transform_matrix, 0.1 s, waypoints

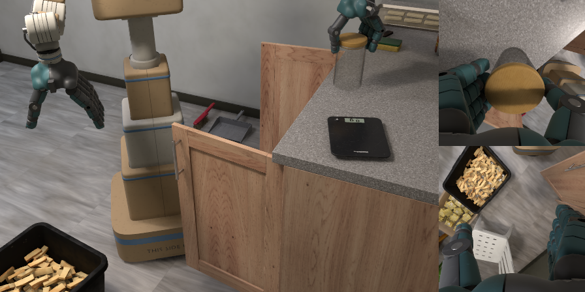R 660 -241 547, -5 0 -100, 0 100 0, 156, tips 0 -96 181, 43 93 184, 14 93 184, -14 93 184, -43 93 184. L 423 710 565, 1 0 -100, 13 -99 0, 91, tips 0 65 180, 43 -52 183, 14 -52 183, -14 -52 183, -43 -52 183. Camera 1915 -7 1243, -82 13 -56, 18 98 -4
right matrix: -0.999 -0.001 -0.047 0.660 -0.001 1.000 -0.002 -0.241 0.047 -0.002 -0.999 0.547; gripper: 0.156; thumb: 0.000 -0.096 0.181; index: 0.043 0.093 0.184; middle: 0.014 0.093 0.184; ring: -0.014 0.093 0.184; little: -0.043 0.093 0.184
left matrix: 0.991 0.134 0.007 0.423 0.134 -0.991 0.002 0.710 0.007 -0.001 -1.000 0.565; gripper: 0.091; thumb: 0.000 0.065 0.180; index: 0.043 -0.052 0.183; middle: 0.014 -0.052 0.183; ring: -0.014 -0.052 0.183; little: -0.043 -0.052 0.183

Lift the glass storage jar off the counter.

right matrix: -0.999 0.000 -0.043 0.660 0.000 1.000 -0.001 -0.241 0.043 -0.001 -0.999 0.546
left matrix: 0.991 0.134 0.012 0.427 0.134 -0.991 0.000 0.707 0.012 0.001 -1.000 0.569; gripper: 0.076; thumb: 0.000 0.038 0.179; index: 0.043 -0.040 0.182; middle: 0.014 -0.040 0.182; ring: -0.014 -0.039 0.182; little: -0.043 -0.040 0.182
